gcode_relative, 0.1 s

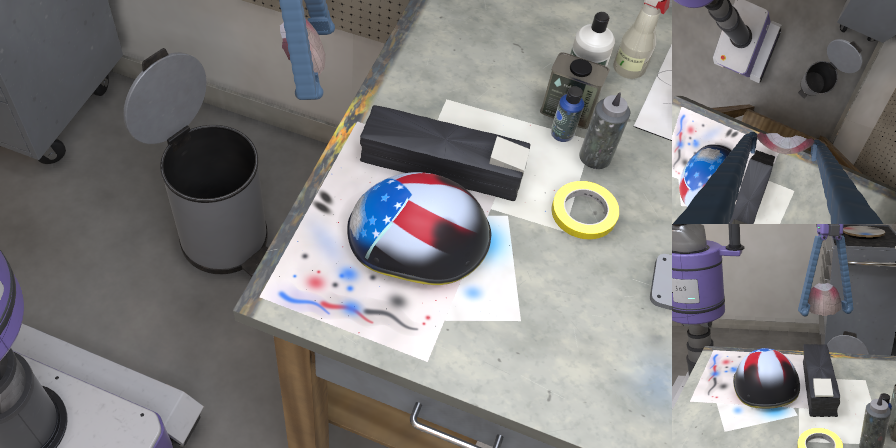R 445 627 972, 16 2 -99, -29 96 -2, 140. Camera 939 -399 2094, -23 52 -82, 92 40 0

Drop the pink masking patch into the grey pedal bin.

G91 G1 X-18.7 Y7.3 Z-9.4 A0.0 B0.0 C0.0 S136.4
